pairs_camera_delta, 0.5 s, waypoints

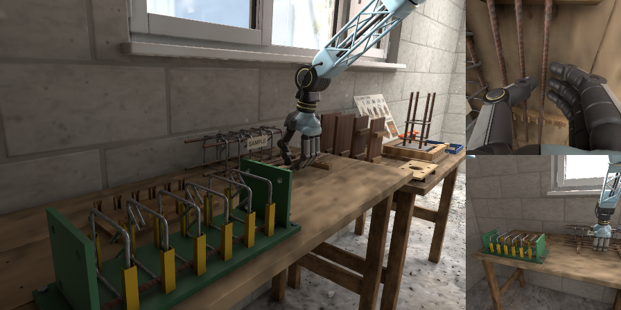R 203 23 1065, -14 92 37, 70 35 -62, 17, tips 0 -22 176, 30 19 178, 0 19 178, -30 18 178. Camera 318, 2 -97 -25

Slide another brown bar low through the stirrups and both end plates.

position x=+3 y=+5 z=+3 rotation rx=+0.2 ry=+0.1 rz=-0.1 grip=-17 thumb thumb_x=+0 thumb_y=+2 thumb_z=+0 index index_x=+0 index_y=-9 index_z=+0 middle middle_x=+0 middle_y=-11 middle_z=+0 ring ring_x=+0 ring_y=-11 ring_z=+0
